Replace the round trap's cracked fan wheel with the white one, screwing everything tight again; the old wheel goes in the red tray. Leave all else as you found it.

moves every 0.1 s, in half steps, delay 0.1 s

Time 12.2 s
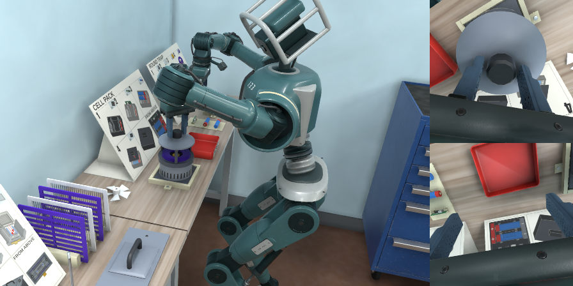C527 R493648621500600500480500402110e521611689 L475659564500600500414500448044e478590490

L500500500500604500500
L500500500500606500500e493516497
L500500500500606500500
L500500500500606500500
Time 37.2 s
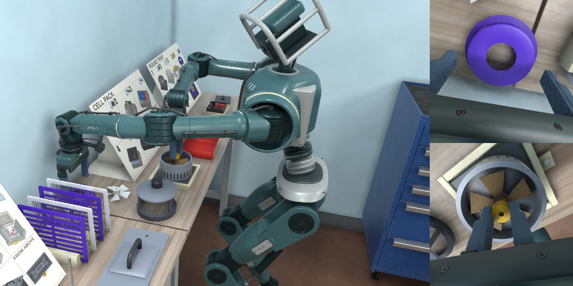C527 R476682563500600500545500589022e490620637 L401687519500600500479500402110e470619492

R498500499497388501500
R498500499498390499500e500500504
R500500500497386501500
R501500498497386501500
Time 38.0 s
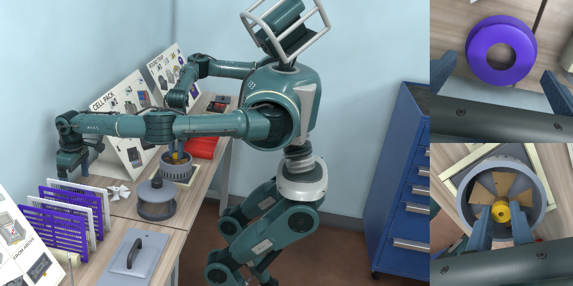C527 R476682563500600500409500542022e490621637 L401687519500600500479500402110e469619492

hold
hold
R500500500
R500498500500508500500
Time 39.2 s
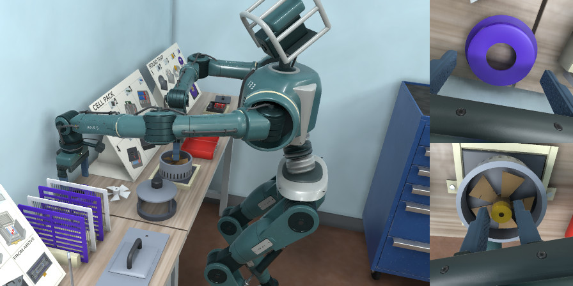C527 R476682563500600500501500600032e490621638 L401687519500600500479500402110e469619492

R500498500500606500500
R500498500500606500500
R500500500501606498500e500494496
R501502498501606498500
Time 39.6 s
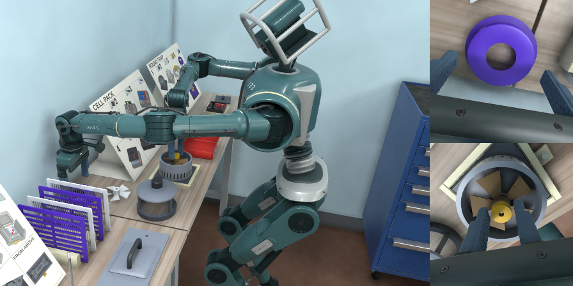C527 R476682563500600500572500570032e490620638 L401687519500600500479500402110e469619492

R500500500502606501500
R500500500502606501500
R500500500500604500500
R500500500501604498500e500498500
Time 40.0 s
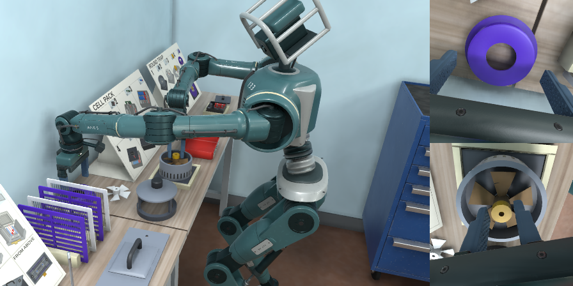C527 R476682563500600500600500499032e490620637 L401687519500600500479500402110e469619492

R500500500501606498500
R500500500500608500500e500494500
R500502500500608500500
R500500500500606500500
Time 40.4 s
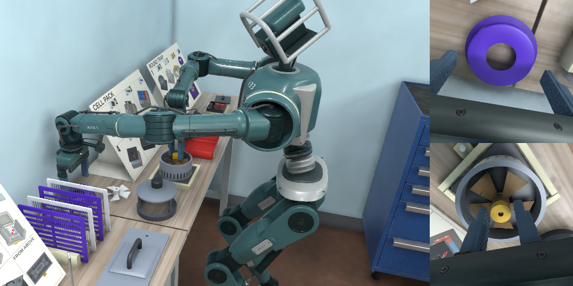C527 R476682563500600500570500429032e490619637 L401687519500600500479500402110e469618492

R500500500501606498500e501494503
R500500500501606498500
R500500500500606500500
R500498500500600500500
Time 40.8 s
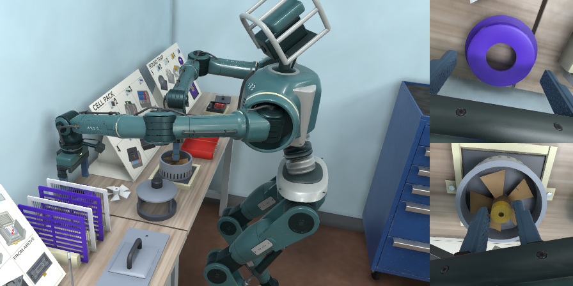C527 R476682563500600500499500400032e490618637 L401687519500600500479500402110e469619492

R500500500500562500500
R500500500500522500500
R500500500500504500500
R500500500500500500468
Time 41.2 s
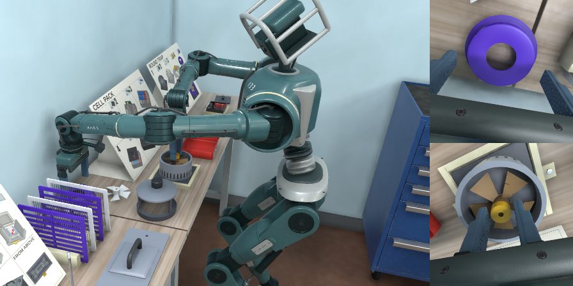C527 R476682563500600500462500407032e490618637 L401687519500600500479500402110e469619492

hold
hold
hold
hold
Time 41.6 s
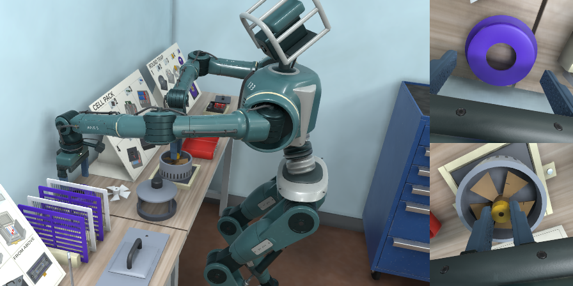C527 R476682563500600500462500407022e490618637 L401687519500600500479500402110e469619492

hold
R500500500500454500500e500496500
R500500500500408500500
R500500500500388500500
R500500500500388500500e500502500
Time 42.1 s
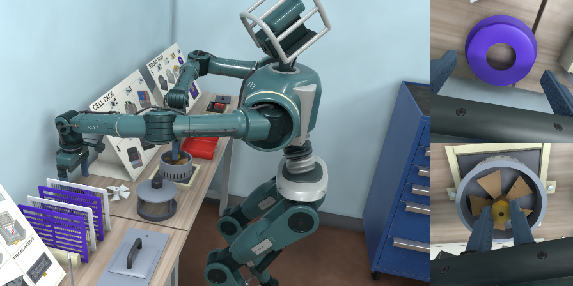C527 R476682563500600500504500400022e490618637 L401687519500600500479500402110e469618492

R500500500498386499500
R500500500497386501500
R500500500497388501500e500498500
R500500500498390499500
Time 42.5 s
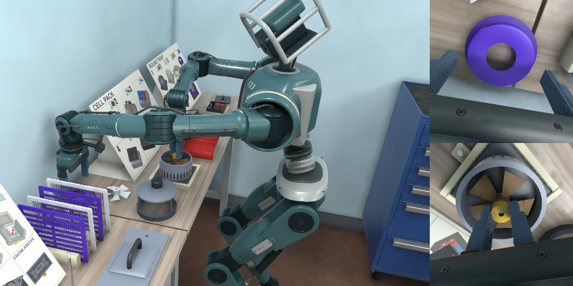C527 R476682563500600500578500437022e490619637 L401687519500600500479500402110e469618492

R500500500500388500500
R500500500500388500500
R500500500498386499500
R500500500498388499500e500500500
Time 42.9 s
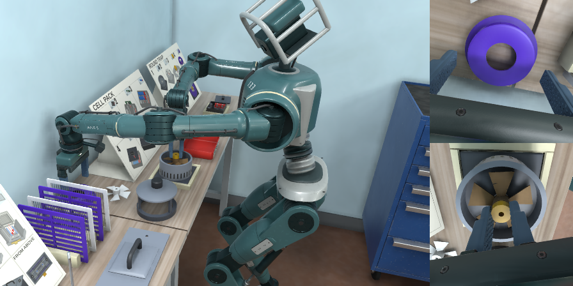C527 R476682563500600501599500515022e490620637 L401687519500600500479500402110e469619492

R500500500497390501500
R500500500497388501500
R500500500500386500500e500502500
R500500500500388500500
